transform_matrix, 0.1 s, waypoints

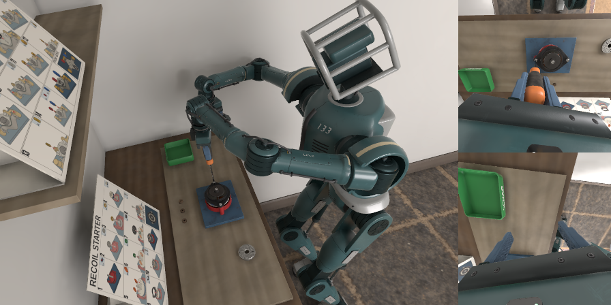R 404 -398 161, 1 0 -100, -94 -33 0, 92. L 455 -149 233, -2 -2 -100, 23 97 -2, 29. Base. Camera 523 754 1030, -12 -74 -67, -97 24 -10
right matrix: 0.329 -0.944 0.007 0.404 -0.944 -0.329 -0.005 -0.398 0.007 -0.005 -1.000 0.161; gripper: 0.092
left matrix: -0.972 0.232 -0.024 0.455 0.233 0.972 -0.017 -0.149 0.019 -0.022 -1.000 0.233; gripper: 0.029
base: 0.000 0.000 0.000

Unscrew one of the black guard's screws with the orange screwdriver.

right matrix: 0.322 -0.947 0.006 0.403 -0.947 -0.322 -0.004 -0.399 0.006 -0.005 -1.000 0.161
left matrix: -0.972 0.233 -0.023 0.455 0.234 0.972 -0.017 -0.149 0.018 -0.022 -1.000 0.228; gripper: 0.001
